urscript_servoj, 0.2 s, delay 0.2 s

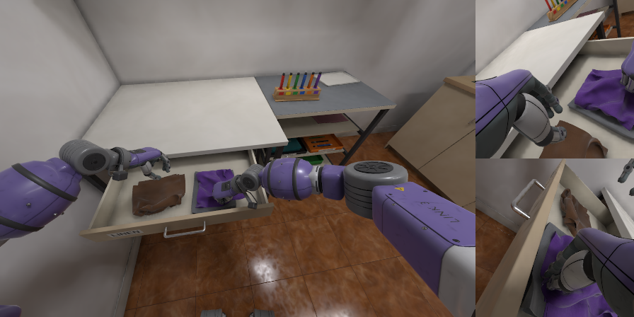R joints 84 19 -104 75 85 -25 -41, 462 59 717, 14 2 -99, 2 100 3, 0, tips 13 40 126, 23 52 126, 3 52 127, -12 47 122. L joints 40 60 -25 108 63 -53 3, 490 270 873, 2 -9 -100, -90 42 -6, 22, tips 15 -28 124, 24 -65 126, 6 -66 125, -10 -40 66. Torso joints 447. Base. Head 0 49. Camera 158 0 1329, 66 0 -75, 0 -100 0
servoj([1.4720, 0.3291, -1.8076, 1.3098, 1.4915, -0.4316, -0.7172]) # right
rq_move(255) # right
set_thumb([0.013, 0.040, 0.126]) # right
set_index([0.023, 0.052, 0.126]) # right
set_middle([0.003, 0.052, 0.127]) # right
set_ring([-0.012, 0.047, 0.122]) # right
servoj([0.6982, 1.0471, -0.4281, 1.8790, 1.1056, -0.9182, 0.0492]) # left
rq_move(196) # left
set_thumb([0.015, -0.028, 0.124]) # left
set_index([0.024, -0.065, 0.126]) # left
set_middle([0.006, -0.066, 0.125]) # left
set_ring([-0.010, -0.040, 0.066]) # left
set_torso([0.447])
set_base([0.000, 0.000, 0.0000])
set_head([0.0015, 0.8503])

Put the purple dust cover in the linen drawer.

servoj([1.4685, 0.3215, -1.8070, 1.3015, 1.4885, -0.4306, -0.7164]) # right
set_thumb([0.017, 0.067, 0.115]) # right
set_index([0.020, 0.037, 0.120]) # right
set_middle([0.004, 0.043, 0.122]) # right
set_thumb([0.015, -0.027, 0.125]) # left
set_ring([-0.010, -0.040, 0.065]) # left
